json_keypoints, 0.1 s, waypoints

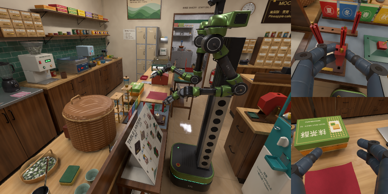R 571 -337 1139, 82 -24 -53, -20 -97 14, 65, tips 0 -42 145, 12 41 146, -12 41 146. L 362 176 1065, 79 10 -60, 9 -99 -5, 12, tips 0 16 144, 12 -13 146, -12 -13 146. Base. Camera 298 1261 1611, 20 -88 -42, -97 -22 1
{"right": {"points": [472.7, -308.5, 1202.0, 579.0, -295.8, 1132.9, 562.3, -378.8, 1144.9], "thumb": [0.0, -41.6, 145.1], "index": [11.5, 41.0, 146.4], "middle": [-11.5, 41.0, 146.4]}, "left": {"points": [267.5, 163.8, 1137.9, 363.8, 160.0, 1064.7, 361.0, 191.6, 1066.3], "thumb": [0.0, 15.9, 144.1], "index": [11.5, -12.7, 146.5], "middle": [-11.5, -13.2, 146.2]}, "base": [0.0, 0.0, 0.000]}

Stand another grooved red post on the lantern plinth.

{"right": {"points": [473.0, -308.6, 1201.9, 579.3, -295.8, 1132.8, 562.5, -379.1, 1144.9], "thumb": [0.0, -41.8, 145.1], "index": [11.5, 41.3, 146.4], "middle": [-11.5, 41.3, 146.4]}, "left": {"points": [269.9, 163.7, 1117.9, 362.2, 164.8, 1040.5, 360.7, 185.1, 1041.7], "thumb": [0.0, -6.3, 133.4], "index": [11.5, 6.3, 137.6], "middle": [-11.5, 4.8, 138.2]}, "base": [0.2, -0.5, 0.000]}
